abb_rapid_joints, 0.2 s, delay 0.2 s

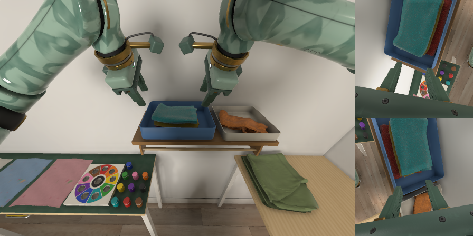R joints 120 31 -82 108 127 -110 22, 459 -84 1342, 49 13 -86, 87 -1 49, 46. L joints 100 29 -57 108 133 -139 35, 463 107 1342, 48 -13 -87, -88 0 -48, 47. Torso joints 433. Base. Head 0 34. Camera 126 0 1488, 82 0 -57, 0 -100 0
T_ROB_R: MoveAbsJ [119.9,31.4,-81.7,107.8,126.7,-109.8,22.4], vmax, fine, tool0;
T_ROB_R: g_MoveTo 46.1;
T_ROB_L: MoveAbsJ [100.5,29.3,-57.5,108.3,133.1,-138.9,35.0], vmax, fine, tool0;
T_ROB_L: g_MoveTo 46.8;
Set_torso [432.8];
Set_base [0.0,0.0,0.0];
Set_head [0.1,34.4];

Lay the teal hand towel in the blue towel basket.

T_ROB_R: MoveAbsJ [121.3,33.7,-82.1,112.7,123.8,-110.3,24.5], vmax, fine, tool0;
T_ROB_R: g_MoveTo 49.1;
T_ROB_L: MoveAbsJ [101.0,31.8,-57.4,113.2,131.0,-139.2,35.8], vmax, fine, tool0;
T_ROB_L: g_MoveTo 49.8;
Set_base [0.1,0.2,0.0];
